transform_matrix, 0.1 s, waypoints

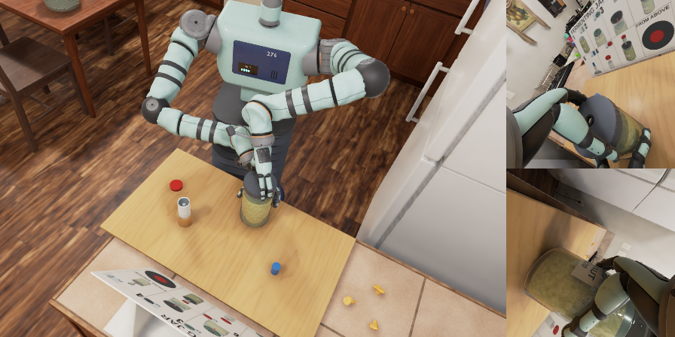R 483 109 1005, 91 1 -41, -1 100 0, 81, tips 12 -17 100, 18 94 101, 3 95 103. L 487 104 1098, 1 1 -100, -86 -51 -1, 81, tips 15 10 103, 18 -91 102, 2 -91 103. Base. Camera 1126 163 1930, -63 -8 -77, -24 97 10
right matrix: -0.406 -0.007 0.914 0.483 -0.004 1.000 0.006 0.109 -0.914 -0.002 -0.406 1.005; gripper: 0.081; thumb: 0.012 -0.017 0.100; index: 0.018 0.094 0.101; middle: 0.003 0.095 0.103
left matrix: 0.511 -0.859 0.006 0.487 -0.859 -0.511 0.010 0.104 -0.005 -0.010 -1.000 1.098; gripper: 0.081; thumb: 0.015 0.010 0.103; index: 0.018 -0.091 0.102; middle: 0.002 -0.091 0.103
base: 0.000 0.000 0.000

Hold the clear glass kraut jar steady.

right matrix: -0.408 -0.007 0.913 0.484 -0.009 1.000 0.004 0.109 -0.913 -0.007 -0.408 1.005; gripper: 0.078; thumb: 0.012 -0.013 0.102; index: 0.018 0.088 0.105; middle: 0.003 0.086 0.106
left matrix: -0.159 -0.987 0.005 0.485 -0.987 0.159 0.001 0.106 -0.002 -0.005 -1.000 1.095; gripper: 0.072; thumb: 0.013 -0.003 0.105; index: 0.017 -0.085 0.104; middle: 0.003 -0.083 0.104
base: 0.000 -0.001 0.001
